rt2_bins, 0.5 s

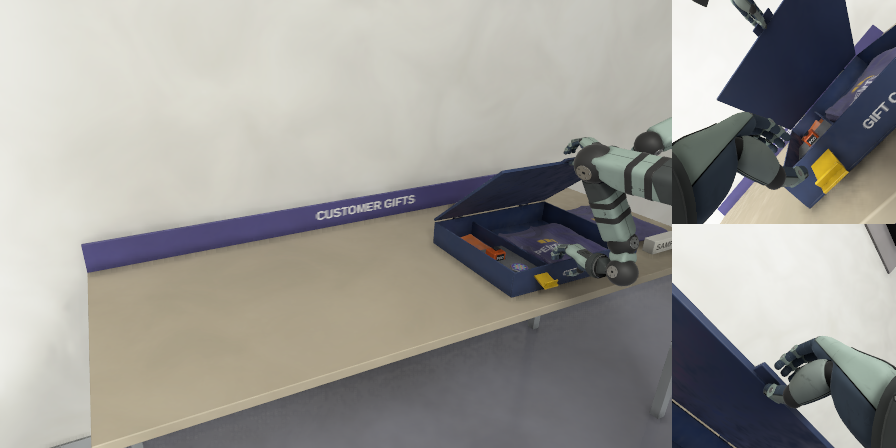R 659 14 380, 79 1 -61, 61 -1 79, 22, tips 13 22 105, 18 56 105, 3 56 105, -11 56 102. L 476 168 130, 63 -2 -77, -77 3 -63, 40, tips 13 -13 104, 17 -65 105, 3 -65 105, -10 -66 102. Base. Camera -443 1266 813, 84 -36 -40, -40 -92 -1

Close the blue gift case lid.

0 97 129 91 127 119 128 198 128 129 128 128 128 128 128 128 128 128 128 128 129 127 116 127 115 130 131 128 128 128 128 128 128 128 128 128 128 128 128 128 128 128
